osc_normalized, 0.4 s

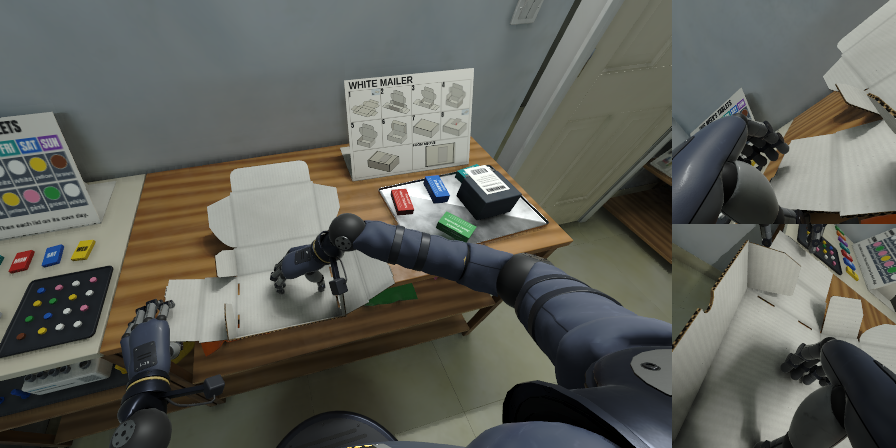R 455 -15 16, 1 1 -100, 23 97 1, 77, tips 16 -1 124, 21 92 125, 4 91 125, -13 93 122, -28 94 107. L 420 255 50, 63 9 -77, -76 -12 -64, 61, tips 15 -8 124, 21 -84 126, 4 -84 125, -12 -84 122, -28 -87 110. Base. Head -14 50. Camera 123 -18 635, 62 -16 -77, -24 -97 0

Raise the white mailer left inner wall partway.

[0.000, 0.000, 0.000, 0.000, 0.000, 0.000, -0.56, 0.000, 0.000, 0.000, 0.000, 0.000, 0.000, 0.000, 0.000, 0.000, 0.000, 0.000, 0.000, 0.000, 0.000, 0.000, -0.007, -0.311, 0.430, 0.000, 0.000, 0.000, -0.25, 0.000, 0.000, 0.000, 0.000, 0.000, 0.000, 0.000, 0.000, 0.000, 0.000, 0.000, 0.000, 0.000, 0.000, 0.000, 0.000, 0.000, 0.000, 0.000, 0.000]
